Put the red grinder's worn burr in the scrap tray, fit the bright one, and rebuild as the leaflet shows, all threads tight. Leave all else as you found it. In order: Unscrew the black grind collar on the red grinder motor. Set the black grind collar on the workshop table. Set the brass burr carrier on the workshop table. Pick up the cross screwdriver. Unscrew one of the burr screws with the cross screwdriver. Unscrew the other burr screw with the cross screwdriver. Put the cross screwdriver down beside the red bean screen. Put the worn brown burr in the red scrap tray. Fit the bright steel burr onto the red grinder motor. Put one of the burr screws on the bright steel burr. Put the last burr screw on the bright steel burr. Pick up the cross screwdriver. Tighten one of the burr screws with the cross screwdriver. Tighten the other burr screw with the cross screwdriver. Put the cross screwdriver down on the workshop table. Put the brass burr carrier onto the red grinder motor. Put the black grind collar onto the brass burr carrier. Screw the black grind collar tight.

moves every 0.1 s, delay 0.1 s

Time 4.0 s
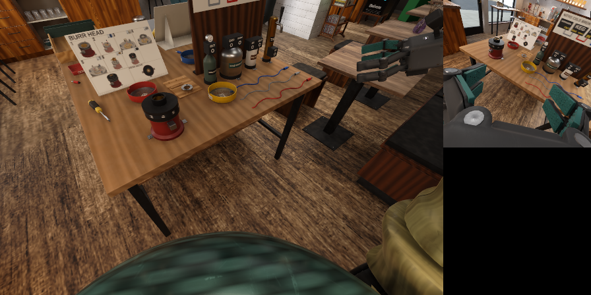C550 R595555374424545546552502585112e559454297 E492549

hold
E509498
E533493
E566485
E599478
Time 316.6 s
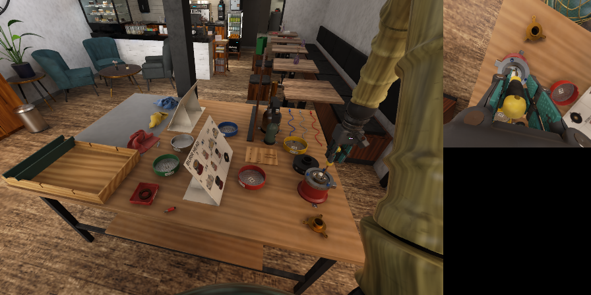C541 R621630392500600501400500507031e573478332 E484540

R500501499
R500500500
R499497500
R499493500499496500500
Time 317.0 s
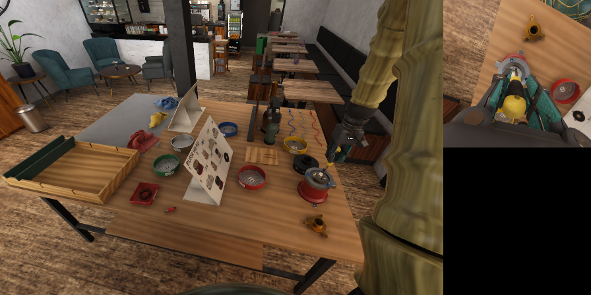C541 R621630392500600501400500509031e572478333 E484540

R501492500499477500500
R503494500500457500500
R504498500500449501500
R504499501500448501500e540498482
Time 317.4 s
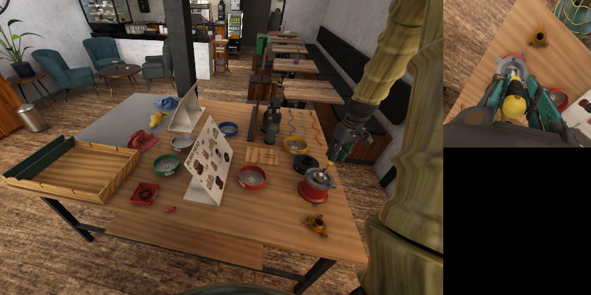C541 R622628392500600500403500476031e579476329 E484540

R502499502500448500500
R501499503501447499500
R501499502501447499500
R502499502500448500500
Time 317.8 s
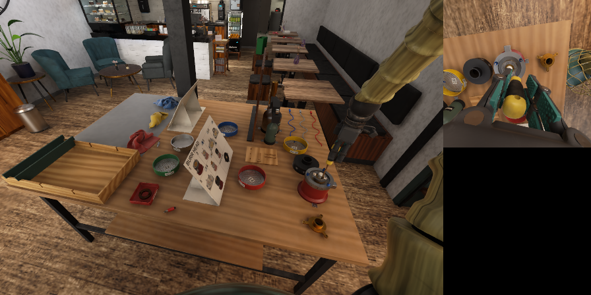C541 R623628393500600500449500414031e597476321 E484540

R501499503500448500500
R499500504500448500500
R498500504500448500500e538514485
R498499503500447500500e537516486
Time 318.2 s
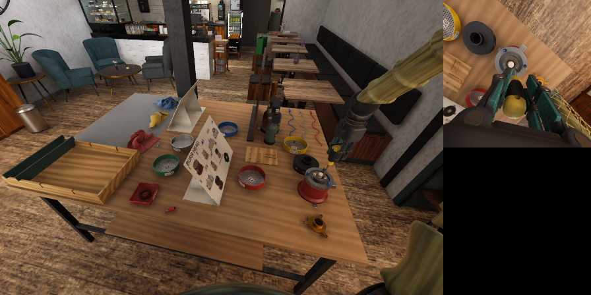C541 R623628394500600500526500403031e614480314 E484540

R497499502500448500500
R497500502501448500500
R497500502501448500500
R496500501500451500500
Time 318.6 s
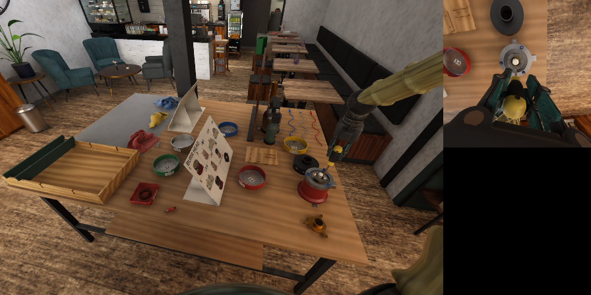C541 R622628396500600500587500451031e630488307 E484540

R497501501500470500500
R498503500500490500500
R498504500
R498505499
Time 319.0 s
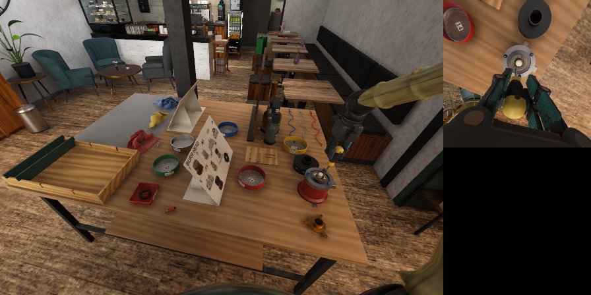C541 R621629396500600500600500496031e639495304 E484540

R499503499500500500500
hold
hold
R499501500
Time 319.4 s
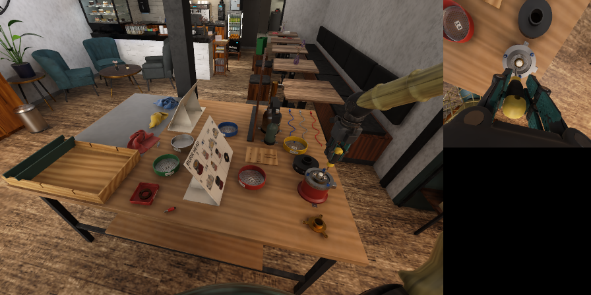C541 R622630396500600500600500496031e640495305 E484540

R499501500500504500500
R500501499500523500500
R502501498500544500500
R502501498500555500500
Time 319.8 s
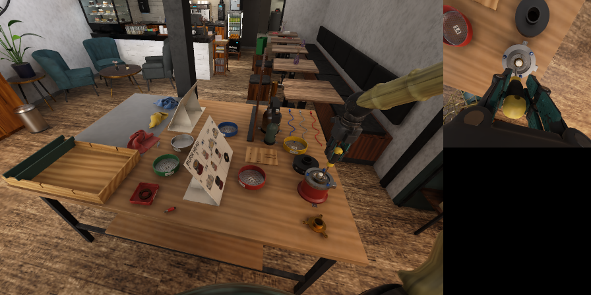C541 R622630396500600500598500482031e637493306 E484540

R501501497499556500500
R501501496499556500500
R501501496499556500500
R501501496499556500500
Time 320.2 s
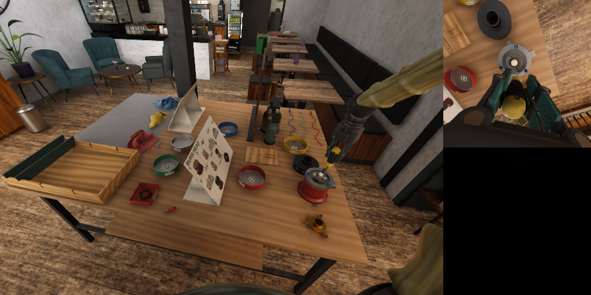C541 R623630395499600501553501415031e622484312 E484540

R500501495498556499500
R498501495498556499500
R497501495498556499500e450492524
R497501496498556500500e451496524
